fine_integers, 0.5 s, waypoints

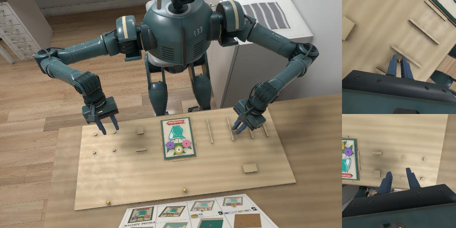R 402 -330 104, 30 7 -95, 22 -98 -1, 38. L 459 154 31, 11 -32 -94, -94 -35 0, 12. Base. Camera 821 -126 851, -51 3 -86, 16 99 -5
40238,-33005,10444,-30444,-3349,-4817,3823,45926,15424,3130,23878,-16639,4165,1181,0,0,0

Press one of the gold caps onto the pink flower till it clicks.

40262,-33006,10545,-30442,-3348,-4820,3823,46118,11486,6981,24878,-15560,4160,0,14,5,1
